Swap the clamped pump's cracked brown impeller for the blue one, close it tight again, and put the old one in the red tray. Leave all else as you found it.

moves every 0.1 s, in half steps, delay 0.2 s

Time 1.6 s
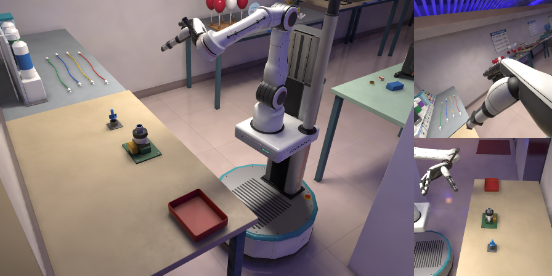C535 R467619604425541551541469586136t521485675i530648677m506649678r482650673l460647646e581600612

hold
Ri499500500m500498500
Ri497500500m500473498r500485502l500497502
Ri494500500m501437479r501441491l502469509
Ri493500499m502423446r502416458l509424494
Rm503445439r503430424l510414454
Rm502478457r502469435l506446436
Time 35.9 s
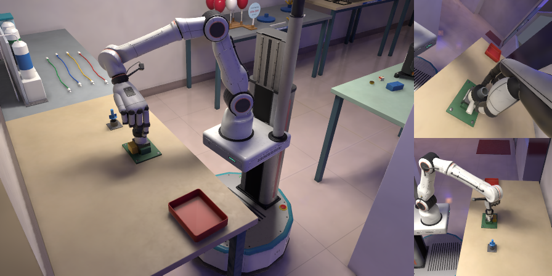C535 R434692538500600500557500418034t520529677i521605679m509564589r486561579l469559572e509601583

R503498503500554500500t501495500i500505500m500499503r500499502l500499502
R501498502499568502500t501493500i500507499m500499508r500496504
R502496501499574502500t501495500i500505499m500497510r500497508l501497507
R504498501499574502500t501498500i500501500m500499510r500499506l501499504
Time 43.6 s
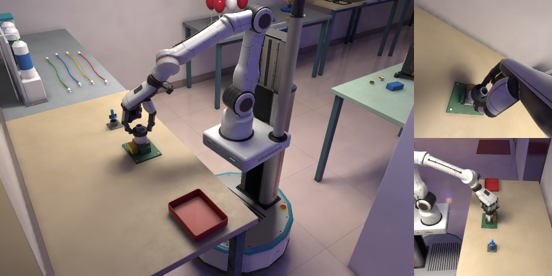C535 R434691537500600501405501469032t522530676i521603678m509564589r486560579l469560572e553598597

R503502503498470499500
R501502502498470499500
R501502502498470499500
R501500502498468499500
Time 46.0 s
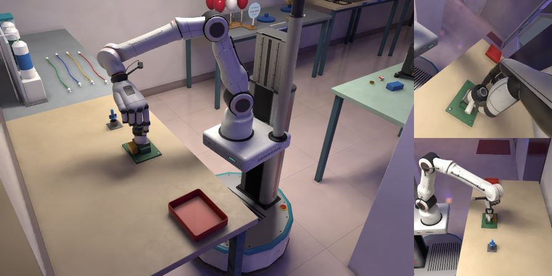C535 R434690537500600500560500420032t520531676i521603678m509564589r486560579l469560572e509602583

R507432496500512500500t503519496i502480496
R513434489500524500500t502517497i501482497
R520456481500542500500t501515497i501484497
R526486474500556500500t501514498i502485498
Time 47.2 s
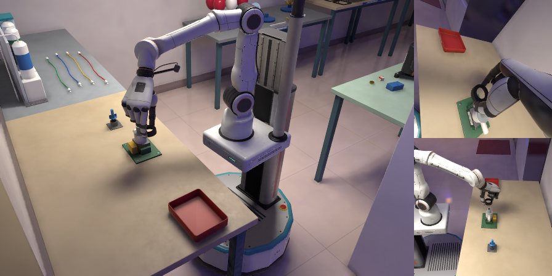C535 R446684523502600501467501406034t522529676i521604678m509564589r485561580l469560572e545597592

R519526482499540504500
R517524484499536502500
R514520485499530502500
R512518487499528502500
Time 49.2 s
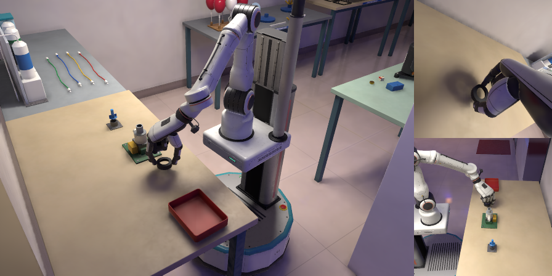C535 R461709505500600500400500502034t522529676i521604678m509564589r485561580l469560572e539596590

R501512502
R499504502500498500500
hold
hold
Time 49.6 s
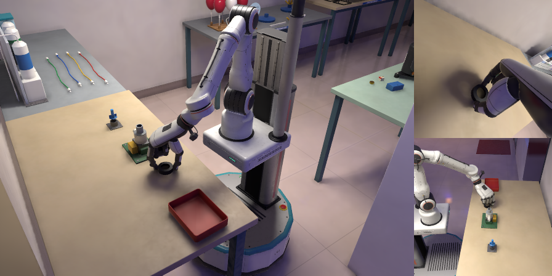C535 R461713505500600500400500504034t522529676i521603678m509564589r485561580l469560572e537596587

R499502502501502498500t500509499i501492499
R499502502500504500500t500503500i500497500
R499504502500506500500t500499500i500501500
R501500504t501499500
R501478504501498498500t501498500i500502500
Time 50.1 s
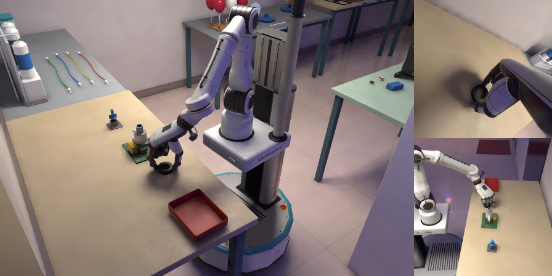C535 R461713504500600500400500506035t521528677i521604678m509564589r485561580l469560572e537596587

R499450504498496499500t500498500i500502500
R496424514492506500500t500495500i500506500m500499503r500499502l500499502
R493410525485520500500m500499508r500500505l500500504
R486416542476536504500m500499508r500498505l501498505
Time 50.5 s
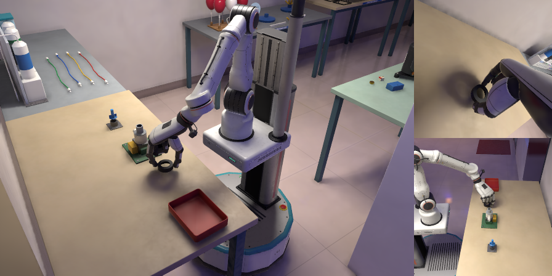C535 R461706505500600499400500506038t522526677i521606678m509564589r485561580l469560573e540596593

R483432553471548507500m500500509r500498509l502497508
R482448557468552510500m499500508l502496505
R485460556469554514500m499499507r500499506l500499503
R485470556472556517500l500500503
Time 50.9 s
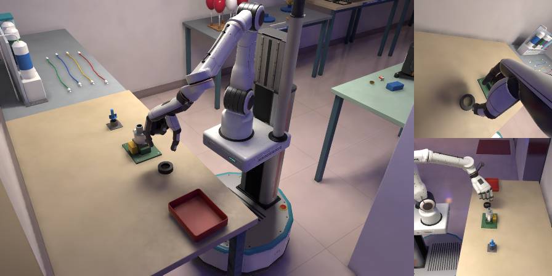C535 R458688513493598480406500535044t522522677i521611678m509563599r486558588l470557580e549598606

R485478554474556520500m500499502r500500503
R486482552475556524500r500499502
R486482550478554527500l501499501
R486484550482556528500
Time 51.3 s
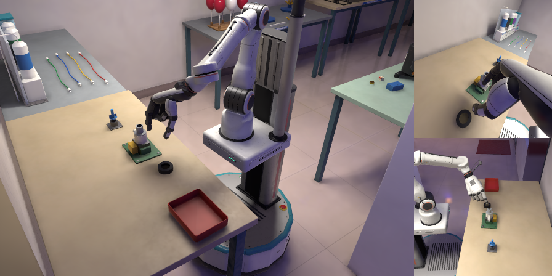C535 R454681525468588466428501569043t522522677i521611678m508562605r486558593l469556584e552601614

R485486546484556529500
R486488542488552530500
R488494536492546529500
R490514522497532520500
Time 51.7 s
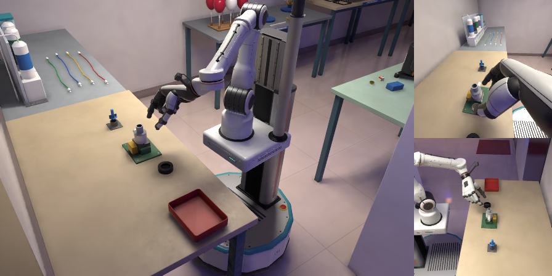C535 R449676536437573473461501592043t522522677i521611678m509561605r486557594l470555585e548599611

R494530509500514508500
R497522503
R501508502
R501500502500500500500
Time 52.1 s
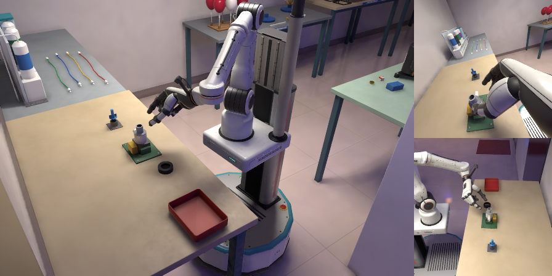C535 R447679540425565484479500598043t522522677i521611678m509561605r486557594l470555585e545598603

hold
hold
R500500500
hold
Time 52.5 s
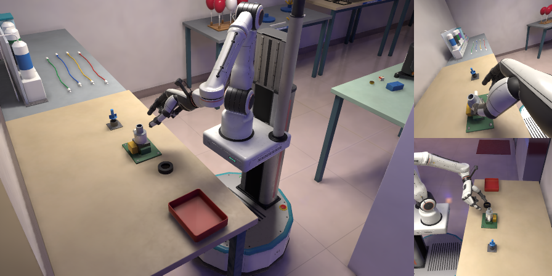C535 R447680540425564484479500598043t522522677i521611678m509561605r486557594l470555585e545598603

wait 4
R498500499
hold
hold
R499500502
hold
R498502501t499504500i500497500
R486510496500502500500t499506500i500494500
R475520491t500506500
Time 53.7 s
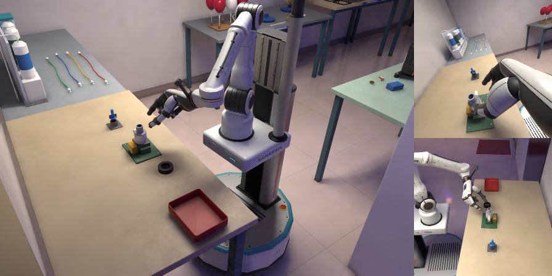C535 R447680540425564484479500598043t522522677i521611678m509561605r486557594l470555585e544598603

R470524490t500505500i500494500
R469524493t500505500i500494500
R471524494t500504500i500494500
R474520495t500505500i500494500
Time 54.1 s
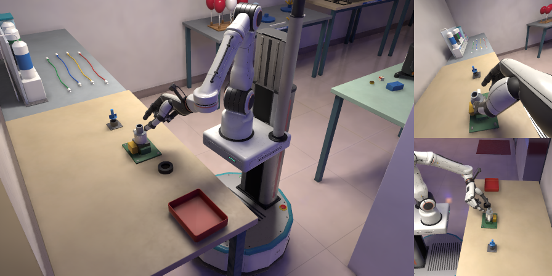C535 R441685538425565485480500598032t521529677i521604678m509561605r486557594l470555585e541597595

R480516497t500504500i500494500
R484512500t500504500i500494500
R492506500t500505500i500494500
Rt500505500i500493500
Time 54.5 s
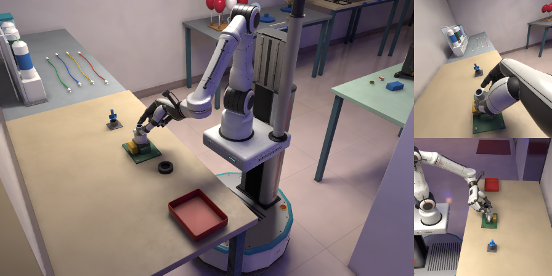C535 R436689537425565485480500598024t521534677i522597679m509561605r486557594l470555585e539596590

Rt500505500i500493500
Rt500505500i500493500
Rt500505500i500493500
Rt500505500i500493500
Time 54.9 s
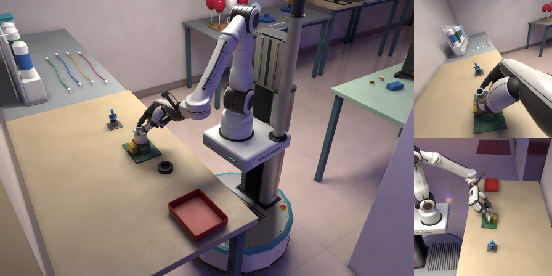C535 R436690537425565485480500598014t521540677i522589679m509561605r486557594l470555585e538596590

Rt500503499i500496499
Rt501508498i502491497m500500498r500501497l500501498
Rt501514496i502486495m500500495r500500496l501500496
Rt501517496i502485495r500500496l501501496
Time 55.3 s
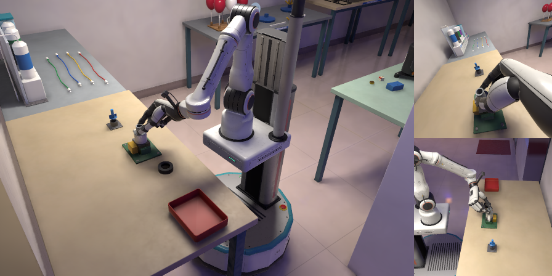C535 R436690537425565485480500598011t521541677i522585679m509562605r486557593l470555584e538596590

Rt501518495i502484495m500500495r500500496l501501496
Rm500500496r500500496l501501496
R499496502t501516496i502485495m500500496r500501496
R499476502t501515496m500500496r500501496l500501497
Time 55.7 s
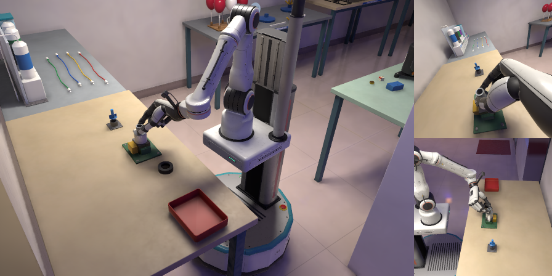C535 R436690537425565485480500598010t521542677i522585678m509562599r486557588l470557579e538596590

R498456499t501514497i502486496m500500496r500501496l500501497
R489446489498508499500m500500496r500501496l500501497
R473452476500518500500t501514497i502487496m500500496r500501497l500501497
R459482460500526500500m500500496r500501497
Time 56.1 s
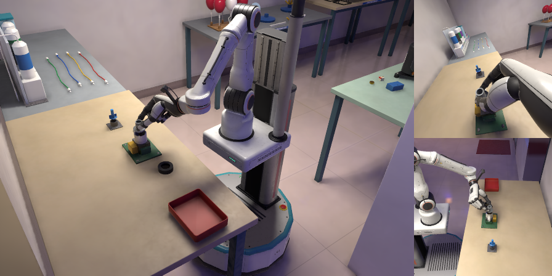C535 R435681536425565486482500598010t521542677i522585679m509562594r486558583l470558575e540596592

R451514451499530502500t501513496m500501497r499502498l500501498
R445534450501532502500m500501497
R447542450501530502500i502488496r499502499
R451546453499528502500
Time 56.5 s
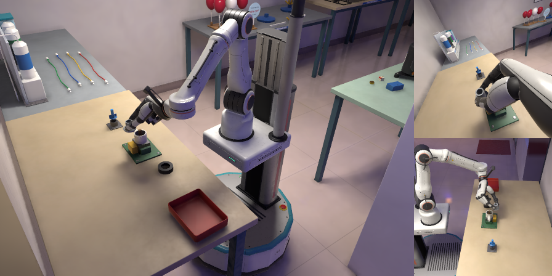C535 R424682528424565503504500600011t521542677i522585678m509563590r486560580l469559572e526599570

R452546456498528501500
R453544458498526501500
R457542461500524500500
R460538466500522500500
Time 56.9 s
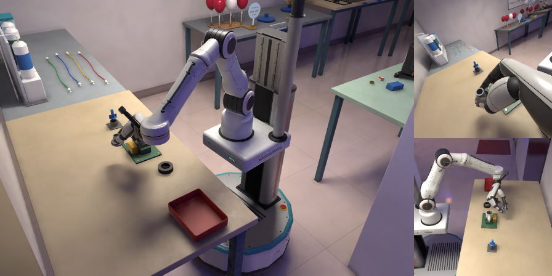C535 R414693518426564521527500596011t521542677i522585678m509564589r485560579l469559572e510612549

R461536467499520502500
R465534470498518501500
R466532472498516501500
R474534481499510502500
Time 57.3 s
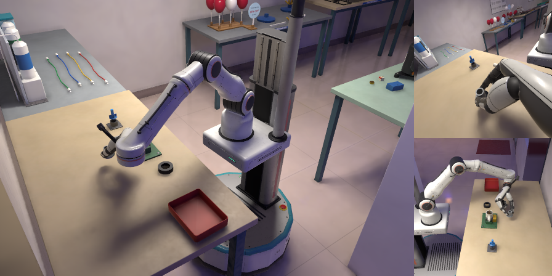C535 R405701511432565534544499590011t521542677i522585678m509564589r485560579l469559572e498628535

R483534487499506502500
R491528494
R496520499
R499508502
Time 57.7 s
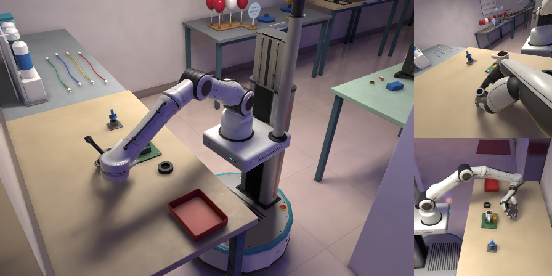C535 R401709508434564539550500586011t521542677i522585678m509564589r485560579l469559572e492639530

hold
R502500501
hold
hold
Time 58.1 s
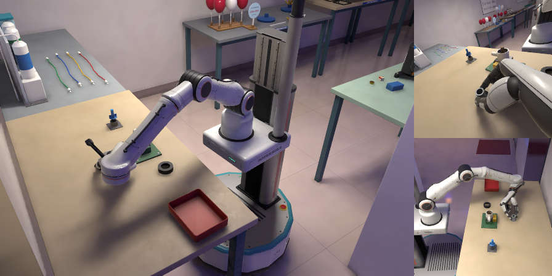C535 R401710508433564538550500587011t521542676i522585678m509564589r485560579l469559572e492639530

hold
R501498502500498500500t501506499i501494499
R501498504500496500500t499500500i500499500
R501498504500496500500t500499500i500501500
R499500502500496500500t500499500i500502500
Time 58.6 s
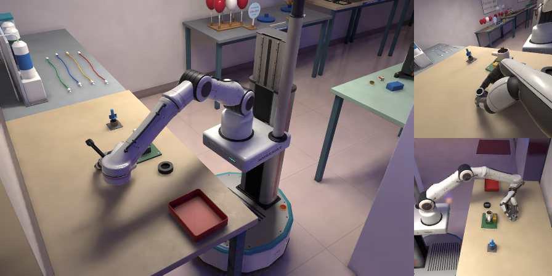C535 R401710508433564537548500588012t522541677i522586679m509563589r485560579l469559572e492638530

R499500502500494500500t500498500
R504496501t500497500i499503500
R516482494500504500500t500492500i499510499m500499506r500500504l501498505
R528468487499508498500t500491500i499512499r500498505l500498505
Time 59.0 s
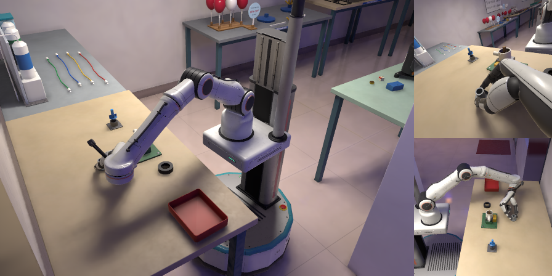C535 R401710508431564535545500589016t521539677i522588679m509563589r485560579l469559572e493636531

R529460500496498493500t500495500m500499511r500497510l501498508
R525456521493484488500t500499500m500500507l501499506
R525458538491474481500t500501500m500500504r500500505l500500504
R528458543490468476500t500501500m500500503r500500503l500500502
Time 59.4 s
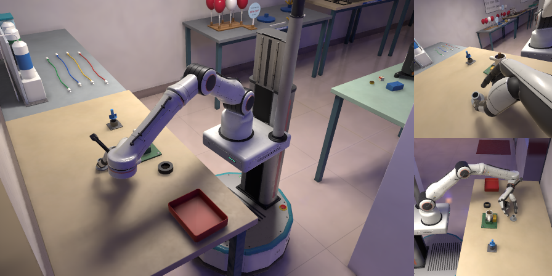C535 R407703508434568531542500591028t521531677i521600678m509562599r486557589l469556580e498629534

R531456546493464471500m500500503r500500503l501500502
R532452548494460467500l501499503
R533450553495456465500m499500503r500500502
R537448556498454462500m499500503
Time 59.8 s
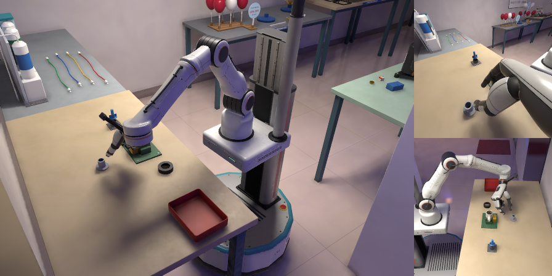C535 R414695516444582509515500599028t521532677i521600678m509562602r486557593l470556583e510609553

R537450554502452461500
R536450551506452462500
R534452549509454465500
R532456544513456468500
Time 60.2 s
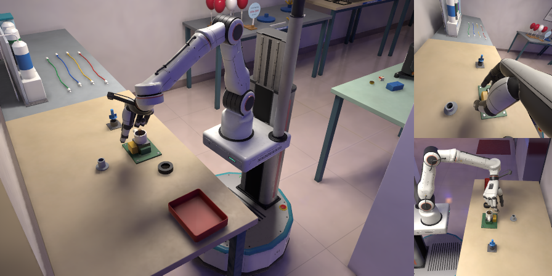C535 R424685526469595493478500597028t521532677i522601678m509561605r486557594l469556585e524599573

R530460541515458469500
R529466537516462473500
R522480527512470480500
R512498516508482488500
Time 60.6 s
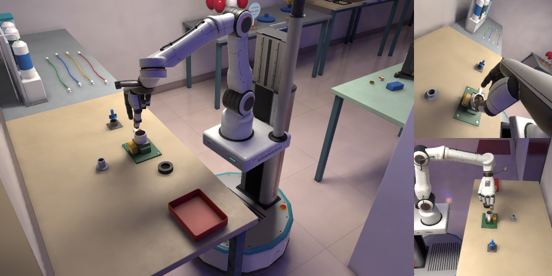C535 R432676535494600496447500585028t521532677i522601678m508561605r486557594l469556585e532597583

R506504508505492495500
hold
hold
hold
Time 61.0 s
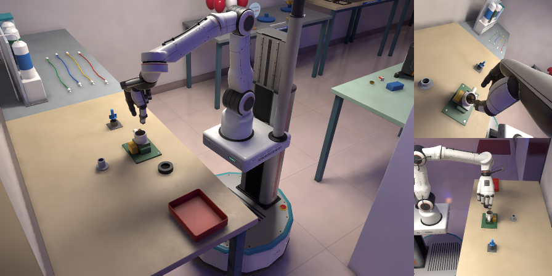C535 R434676538500600500440500580028t521532677i522601678m509561605r486557594l469556585e533597584

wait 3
R499516502t500506500i500496500
R499532502
R498540499t500505500i500495500
R500538500t500505500i500495500
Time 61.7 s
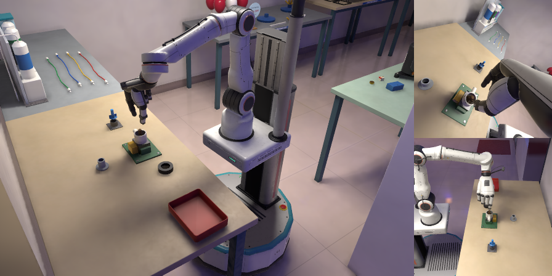C535 R434679538500600500440500580024t521535677i522599678m508561605r486557594l469556585e532597584

R502538501t500504500i500495500
R499532502t500505500i500495500
R499524502t500504500i500495500
R501518502t500504500i500495500
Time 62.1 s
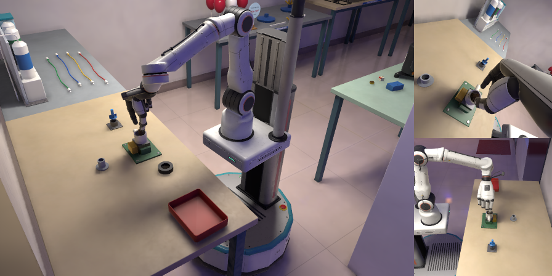C535 R434687537500600500440500580015t522541677i522594678m508562605r486557594l469556585e531597582

R502510501t500504500i500495500
Rt500505500i500494500
Rt500505500i500494500
R499500502t499505500i500494500
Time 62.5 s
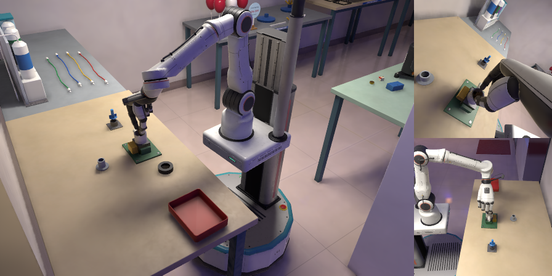C535 R434691537500600500440500580007t522546677i522588678m508562605r486557594l469556585e530597582

Rt500505500i501493500
Rt500500499i501492499
Rt500500499i501491499
R502502501i501490498
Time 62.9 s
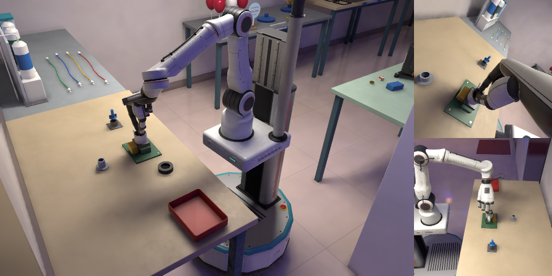C535 R433690538500600500440500580002t521550677i522584680m508562605r486557594l469556585e530597582

Rt500506499i501491497r500500499
Rt501514497i502485495m501500496r500500496l501500497
Rt502522494i503483493l501501496
Rt502521493i503481493m500500495r500500496
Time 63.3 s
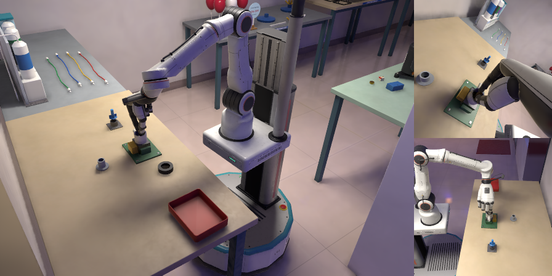C535 R434691537500600500440500580000t521549677i523579679m508562605r486557593l469556585e530597582

R499486502i503480492m500500495r500500496l501501496
R501464502r500500496
R501444502m500500496r500501496l501501497
R502436501m500500496r500501496l500501497
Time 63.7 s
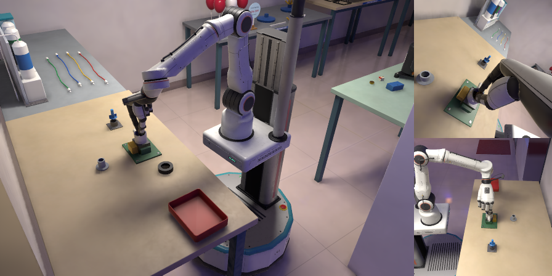C535 R434689537500600500440500580000t521551677i523579679m509562598r486557588l470557579e531597583

R506438493497500503500
R519450484491502510500m500500496r500501496l500501497
R537468471485502519500m500500496r500501496l500501497
R554490455478504529500
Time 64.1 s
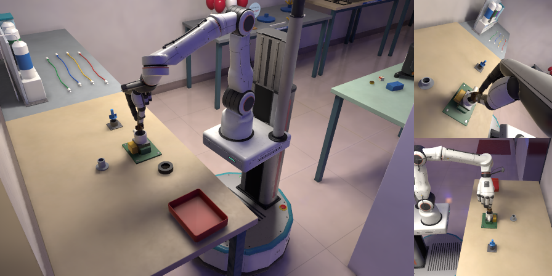C535 R434676536497600498441500580000t521551677i523579679m509562594r486558584l470558576e535596586

R563506445474504534500m500501497r499502498l500501498
R563514445474504534500
R562516447474504534500
R560516446474502534500
